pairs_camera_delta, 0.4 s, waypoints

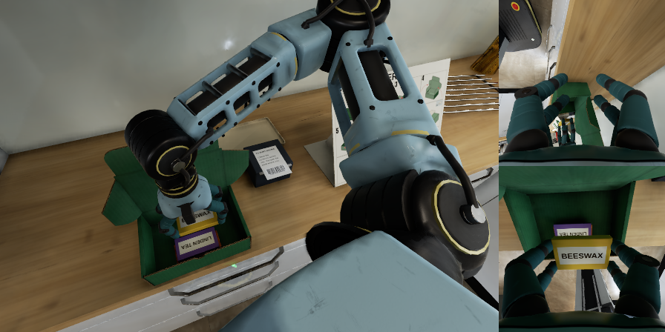R -107 105 453, 0 60 80, 94 -27 19, 74, tips 19 -45 131, 19 46 131, -19 46 131, -19 -45 131. L -411 228 328, 21 17 96, -66 -71 26, 39, tips 18 28 131, 19 -27 131, -19 -27 131, -19 27 131. Base. Head -44 50. Camera 568, 0 -64 -77

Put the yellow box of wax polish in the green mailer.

R: position x=-20 y=+65 z=+67 rotation rx=-2.0 ry=-0.7 rz=+0.2 grip=-15 thumb thumb_x=+0 thumb_y=+13 thumb_z=-1 index index_x=+0 index_y=-20 index_z=-1 middle middle_x=+0 middle_y=-21 middle_z=-1 ring ring_x=+0 ring_y=+19 ring_z=-1 | L: position x=+0 y=+0 z=+0 rotation rx=+0.1 ry=+0.0 rz=+0.0 grip=+1 thumb thumb_x=+0 thumb_y=-1 thumb_z=-1 index index_x=+0 index_y=+0 index_z=+0 middle middle_x=+0 middle_y=+0 middle_z=+0 ring ring_x=+0 ring_y=+0 ring_z=+0 | base forward=+0 left=+0 turn_left=+0.0 | head pan=+0.1 tilt=+0.0
